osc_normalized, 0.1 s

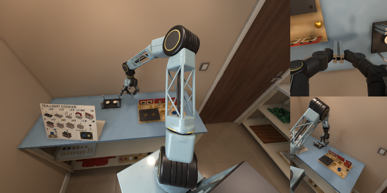R 739 -77 1060, 0 2 -100, 55 84 1, 14, tips 0 -21 176, 30 99 175, 0 17 178, -30 99 175. Base. Camera 13 164 1758, 63 -33 -70, -46 -89 0

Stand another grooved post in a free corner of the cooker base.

[0.119, 0.085, 0.001, 0.004, -0.001, 0.038, 1.00, 0.000, 0.000, 0.000, 0.000, 0.000, 0.000, 0.000, 0.000, 0.000, 0.000, 0.000, 0.000, 0.000, 0.000, 0.000]
